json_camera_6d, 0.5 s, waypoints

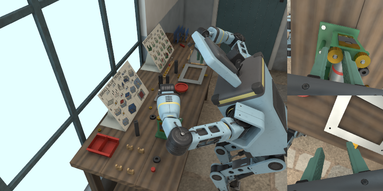R 414 -260 1689, 6 78 62, -26 -59 77, 42. L 138 136 1314, 7 78 62, -92 -19 34, 27. Base. Camera 1083, -7 -78 -62
{"right": {"position": [0.414, -0.260, 1.689], "rotation": [-0.964, 0.210, -0.164, -0.258, -0.587, 0.767], "gripper": 0.042}, "left": {"position": [0.138, 0.136, 1.314], "rotation": [-0.385, 0.598, -0.703, -0.920, -0.188, 0.343], "gripper": 0.027}, "base": [0.000, 0.000, 0.000]}

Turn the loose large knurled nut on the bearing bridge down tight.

{"right": {"position": [0.414, -0.260, 1.689], "rotation": [-0.964, 0.210, -0.164, -0.258, -0.586, 0.768], "gripper": 0.042}, "left": {"position": [0.138, 0.137, 1.314], "rotation": [-0.965, 0.210, -0.155, -0.252, -0.596, 0.763], "gripper": 0.016}, "base": [0.000, 0.000, 0.000]}
